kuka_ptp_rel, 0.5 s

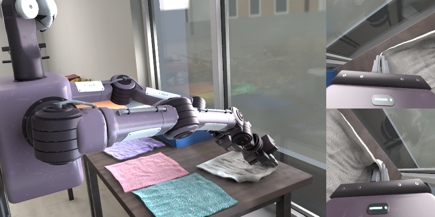R joints 85 -6 -126 26 -35 -3 -99, 816 -55 25, 71 1 -71, 59 -55 58, 3. L joints 88 7 -123 39 -32 -6 -82, 817 135 24, 71 0 -71, -40 -82 -41, 3. Torso joints 650. Base. Camera -5 -877 544, 42 87 -25, 89 -45 -8

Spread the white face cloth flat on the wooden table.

R: PTP_REL {A1 -0.10, A2 0.02, A3 -0.07, A4 -0.26, A5 0.53, A6 -0.56, A7 0.18}
R: GRIP(22.8)
L: PTP_REL {A1 -0.13, A2 -0.14, A3 -0.02, A4 -0.91, A5 0.06, A6 0.72, A7 -0.33}
L: GRIP(17.0)
